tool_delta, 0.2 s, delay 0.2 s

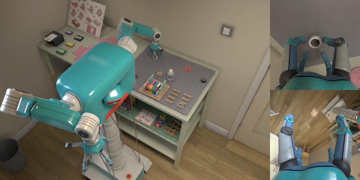R -187 934 471, 0 100 0, 55 0 83, 126, tips 0 -73 123, 72 0 123, 0 72 123, -72 0 123. L 124 1391 1607, 0 100 1, -19 1 -98, 53, tips 0 33 123, 33 0 123, 0 -33 123, -34 0 123. Base. Camera 1443, -2 75 66, 100 3 0

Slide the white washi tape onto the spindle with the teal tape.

R500500500i500500500m500500500r500500500 L500501522499501500490t500497500i496500500m500503500r504500500 B500500500
